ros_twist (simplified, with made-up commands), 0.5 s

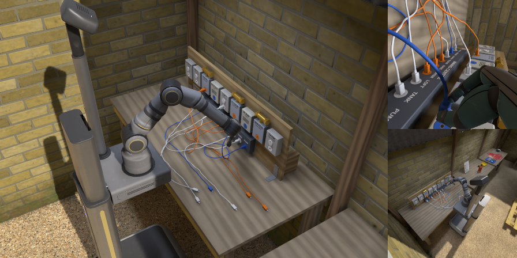R 562 -48 185, 73 8 -68, -11 99 0, 4, tips 12 26 105, 13 48 106, 5 38 53. Base. Camera -302 -1164 1318, 38 68 -63, 87 -50 -1

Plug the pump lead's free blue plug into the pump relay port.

twist: {linear: {x: 0.021, y: 0.011, z: -0.007}, angular: {x: 0.01, y: 0.00, z: 0.05}}
gripper: {position: 0.000}
thumb: {thumb_x: 0.000, thumb_y: 0.000, thumb_z: 0.000}
index: {index_x: 0.000, index_y: 0.000, index_z: 0.000}
middle: {middle_x: 0.000, middle_y: 0.000, middle_z: 0.000}
cmd_vel: {linear: {x: 0.000, y: 0.000}, angular: {z: 0.000}}
